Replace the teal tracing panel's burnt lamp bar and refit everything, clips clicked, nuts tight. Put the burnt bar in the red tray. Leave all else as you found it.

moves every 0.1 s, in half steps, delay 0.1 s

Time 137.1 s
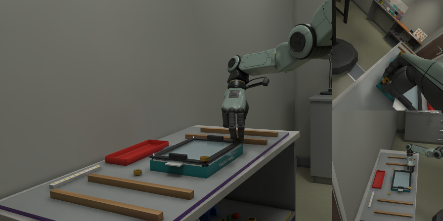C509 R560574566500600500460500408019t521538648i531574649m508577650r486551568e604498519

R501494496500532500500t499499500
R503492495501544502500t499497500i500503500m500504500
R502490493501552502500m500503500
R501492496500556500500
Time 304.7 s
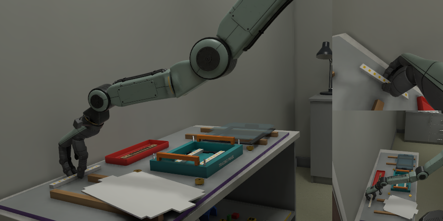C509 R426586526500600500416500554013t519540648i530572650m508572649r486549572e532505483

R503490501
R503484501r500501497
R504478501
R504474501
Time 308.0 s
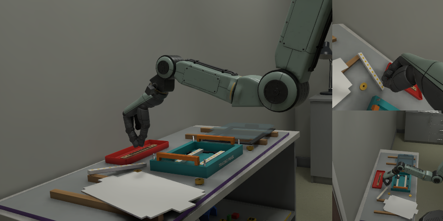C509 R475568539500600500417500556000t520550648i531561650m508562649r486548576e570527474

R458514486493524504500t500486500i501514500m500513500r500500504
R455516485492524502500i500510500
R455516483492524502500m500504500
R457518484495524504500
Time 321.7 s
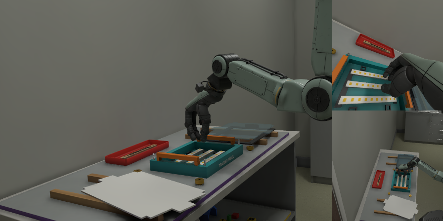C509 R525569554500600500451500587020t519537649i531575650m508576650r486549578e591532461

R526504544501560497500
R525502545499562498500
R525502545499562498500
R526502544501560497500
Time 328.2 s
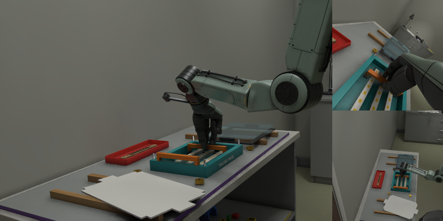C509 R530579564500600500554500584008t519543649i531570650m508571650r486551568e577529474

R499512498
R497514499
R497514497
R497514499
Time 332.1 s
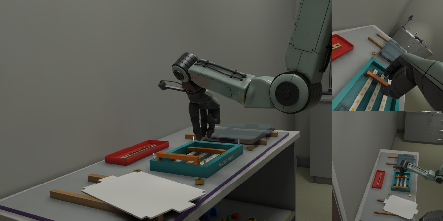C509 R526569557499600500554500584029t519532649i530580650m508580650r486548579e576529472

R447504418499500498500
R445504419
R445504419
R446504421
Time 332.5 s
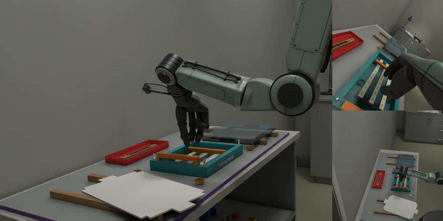C509 R515569539500600501554499584029t519532649i530580650m508580650r486548579e574529468

R451504425
R462504441
R474504458
R486504481
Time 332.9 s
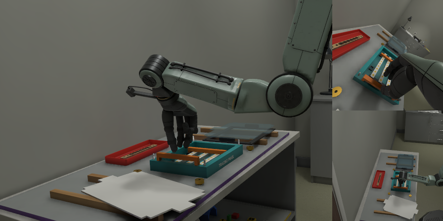C509 R505569525500600501554499584029t519532649i530580650m508580650r486548579e571529465

R497502497
hold
R509500510
hold
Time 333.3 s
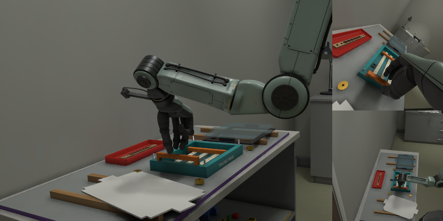C509 R503569522501600501554499584029t519532649i530580650m508580650r486548579e570528465

hold
R505502503
R504502501
R505502503
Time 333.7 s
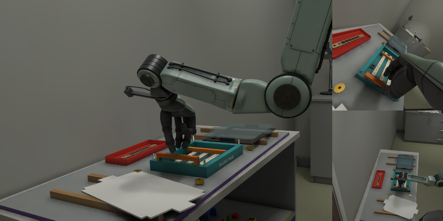C509 R505569524500600500554500584029t519532649i530580650m508580650r486548579e571529465

R503502503
R503502501
hold
hold
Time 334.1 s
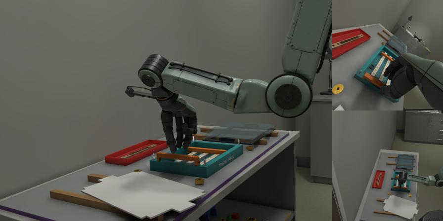C509 R505569524500600500554500584029t519532649i530580650m508580650r486548579e571529465

hold
hold
hold
hold
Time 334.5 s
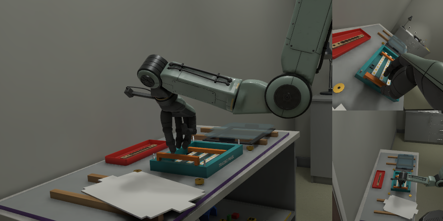C509 R505569524500600500554499584029t519532649i530580650m508580650r486548579e571529465

hold
hold
R503512503t500501499i501498499
R497524499t500502500m500499501
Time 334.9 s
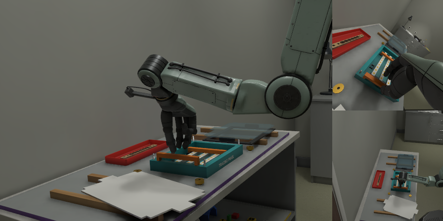C509 R505569524500600500554500584029t519532649i530580650m508580650r486548579e572529465

R497528499500498500500i500499500m500499500
R500524500
R500514500
R500506500
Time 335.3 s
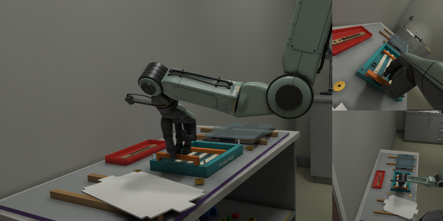C509 R505574524501600500554500584026t519534649i530579650m508579650r486548579e572529465

hold
hold
hold
hold
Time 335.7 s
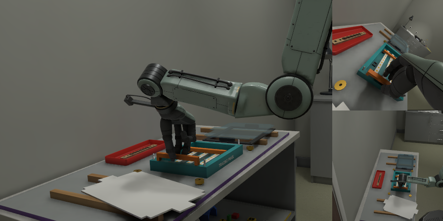C509 R504575523500600500554500584026t519534649i530579650m508579650r486548579e572529465

R503500501
R499500498
hold
R500502500
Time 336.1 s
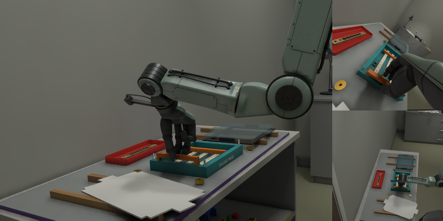C509 R504574523500600500554500584026t519534649i530579650m508579650r486548579e572529465

hold
hold
Rt500503500i500497500m500498500
Rt500505500i500494500m500496500
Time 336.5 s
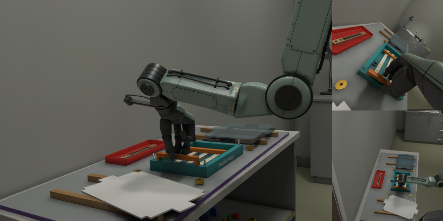C509 R504574523500600500554500584026t519534649i530579650m508579650r486548579e572529465

Rt500505500m500496500
Rt500505500i500494500m501495500
Rt500505500i500494500m501496500
Rt500505500i500494500m500495500
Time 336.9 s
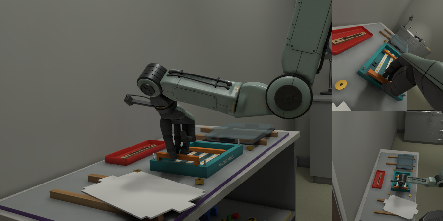C509 R504574523500600500554500584014t520540649i531572650m508574650r486548579e572529465

Rt500500499i500499499m500495500
Rt500500499m500495500
Rt501510497i499494498m500498498
Rt502521494i498489497m499495497r500500497
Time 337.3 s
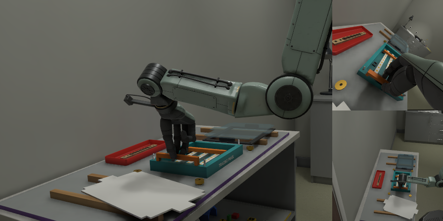C509 R504574523500600500554500584012t519539649i531570650m509569650r486548579e572529465

Rt503529490i498486496m499491495r500500496
Ri498485495m499489495
Rr500500497
Rt503525491r500500497
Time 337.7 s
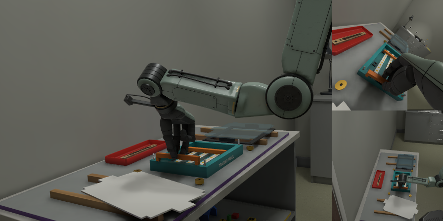C509 R504574523500600500554500584008t519542649i532569650m508570650r486548576e572529465

Rr500500497
Rr500501497
Rr500501497
hold
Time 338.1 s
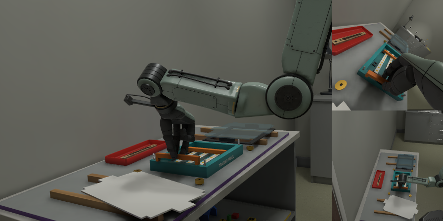C509 R504574523500600500554500584008t519542649i532568650m508570650r486549572e572529465

Rt504526490r500501497
R500502500
hold
Rr500502499
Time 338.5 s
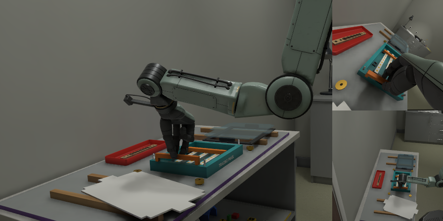C509 R504574523500600500554500584008t519542649i532568650m508570650r486550568e572529465

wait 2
R510494512
R519488526i496485494
R531490545
R539498557
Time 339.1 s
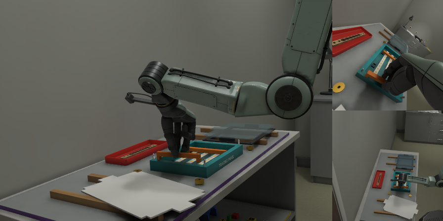C509 R506573525500600500554500584008t519542649i532568650m508570650r486552568e572529465

R539508557
R533518551
R520528529
R507530510
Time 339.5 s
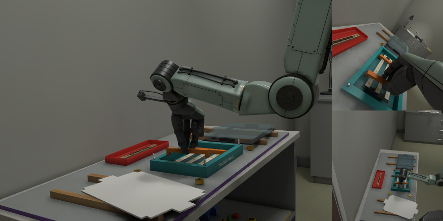C509 R513574537500600499554500584008t519542649i531568650m508570650r486552568e575529467

R503522501
Rt505525491
hold
hold
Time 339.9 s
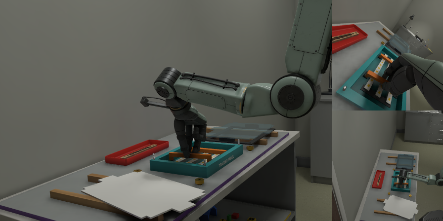C509 R514578539500600500554500584008t519542649i531568650m508570650r486552568e576529467

hold
hold
R497500497
hold
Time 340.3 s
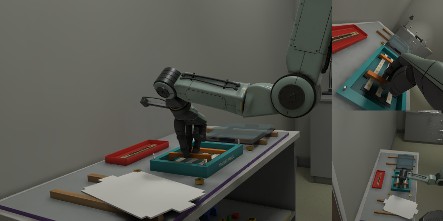C509 R514578538500600500554500584008t519542649i531568650m508570650r486552568e575529467

hold
hold
R500502500501506502500
R500502500501510502500
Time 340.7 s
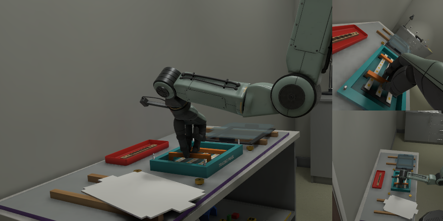C509 R514578538500600500554500584008t519542649i531568650m508570650r486552568e575529467

R500502500501510502500t505525491i497484493
R501502502501508502500
hold
hold
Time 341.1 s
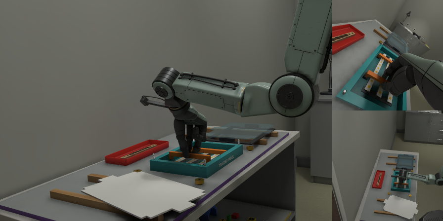C509 R514578539498600501559500580008t519542649i532568650m508570650r486552568e574529467

R500502500500502500500
R503504501499504498500
R503508503
R504512505
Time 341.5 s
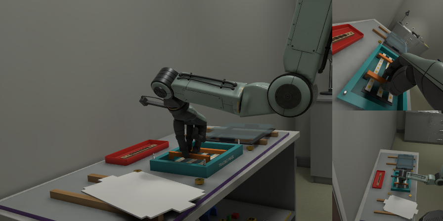C509 R514578538499600501561500579008t519542649i532568650m508570650r486552568e574529468

R503512503
R505514503
R505516503
R505520503t506526491i496484494
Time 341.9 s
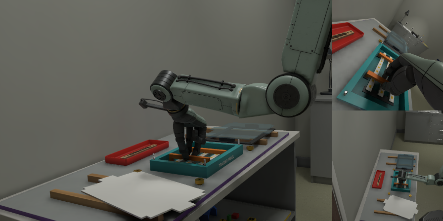C509 R514580539499600501561500579008t519542649i532568650m508570649r486552568e574529468

hold
R504520501t503526490i497487495
hold
hold
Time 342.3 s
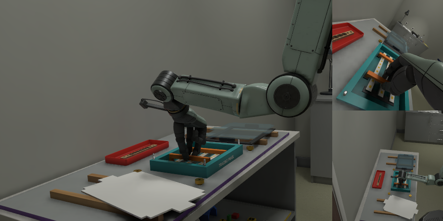C509 R514580539499600501561500579008t519542649i531568650m508570649r486552568e574529468

R504514501
R503508501
R501494502
R502488499
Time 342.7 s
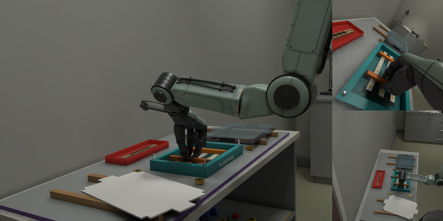C509 R514582539499600500561500579008t519542649i531568650m508570649r486552568e574529468

R502490499
R503498501500502500500
R501508502
R500514500
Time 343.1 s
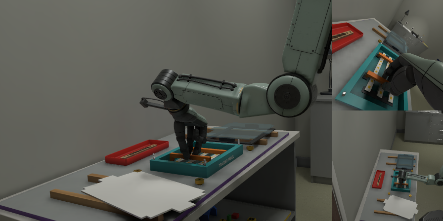C509 R514580539499600501562500579008t518542648i531568650m508570649r486552568e574529468

R500516500
R502516499
hold
hold
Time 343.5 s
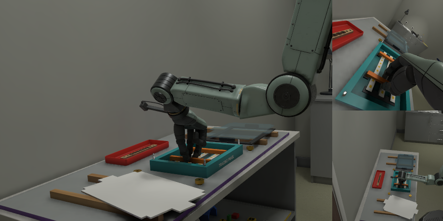C509 R514582539499600501562500579008t518542648i531568650m508570649r486552568e573529468

R501502502
hold
hold
hold
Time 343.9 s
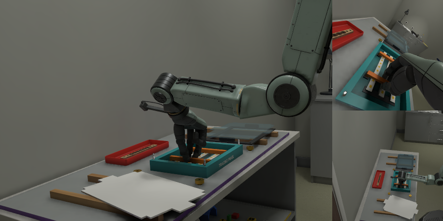C509 R514582539499600501562500579008t518542648i531568650m508570649r486552568e573529468

Rt503522492i497489496m499490495
Rt501509497i499495498m500496498
Rt500499500i501500500m500501500
Ri501501500
Ri500501500m500501500
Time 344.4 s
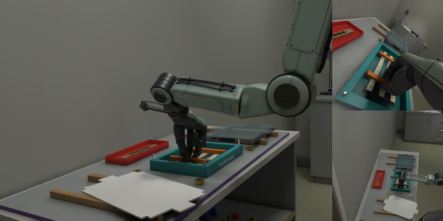C509 R514582539499600501562500579010t518541649i531568650m508571649r486552568e573529468

Rt500500499i499501500m500501500
Rt500498500i499502500m500502500
Rt501495500i500508500m500506500r500499502
Rt501492500i500511500m500509500r500498506
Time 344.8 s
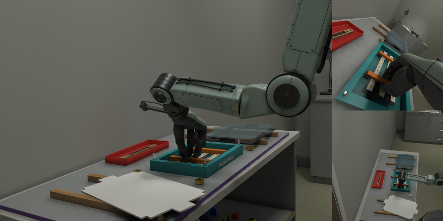C509 R514582539499600501562500579015t518539648i531571650m508573650r486552568e573529468

Rt501494500i500508500m500506500r500499506
Rr500499507
Rr500499506
Rr500498505
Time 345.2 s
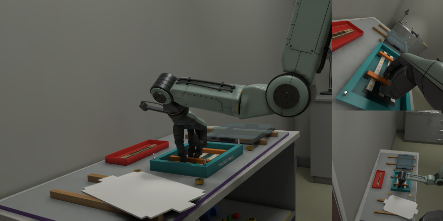C509 R514582539499600501562500579029t519532649i531580650m508581650r486550576e573529468

hold
hold
hold
hold
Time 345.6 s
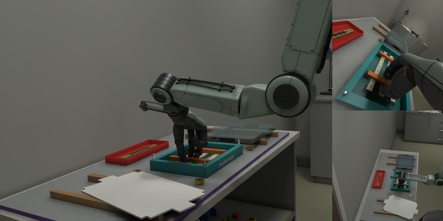C509 R514582539499600501562500579030t519532649i531580650m508581650r486548579e574529468

R506502505
hold
R506502505
hold
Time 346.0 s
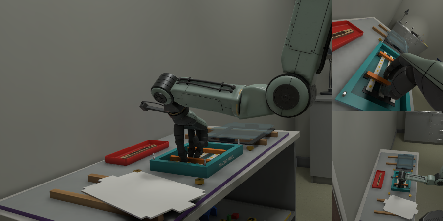C509 R514582539499600501562500579030t519532649i531580650m508581650r486548579e574529468

hold
hold
R503490501
R503480501
R502476499
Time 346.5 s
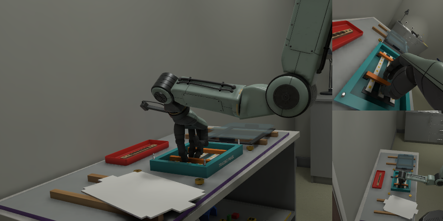C509 R515581539499600501562500579030t519532649i531580650m508581650r486548579e574529468

R502478499
R503488501
hold
hold
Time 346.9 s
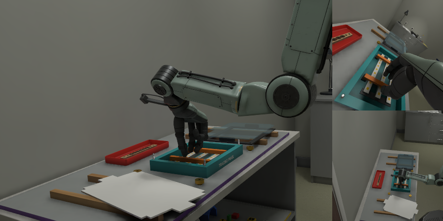C509 R515576539499600501562500579030t519532649i531580650m508581650r486548579e574529468

hold
hold
R500500500
hold
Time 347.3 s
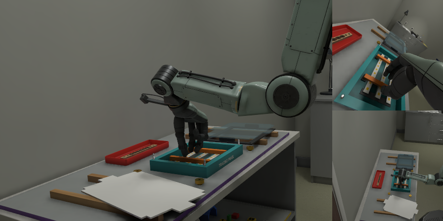C509 R515577539499600501562500579030t519532649i531580650m508581650r486548579e574529468

R500502500
hold
hold
hold
